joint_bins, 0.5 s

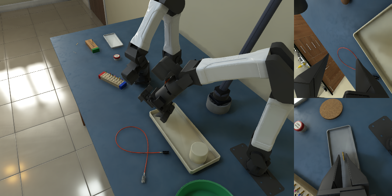R joints 19 6 136 64 116 -43, 213 -354 832, -22 -54 -81, -93 38 0, 17. L joints 53 3 116 28 107 88, 312 -28 897, 55 -25 -80, -48 69 -55, 75. Camera 567 536 1530, -29 -67 -69, -92 40 0

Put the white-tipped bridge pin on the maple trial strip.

132 139 129 119 128 130 58 128 128 128 128 128 128 255
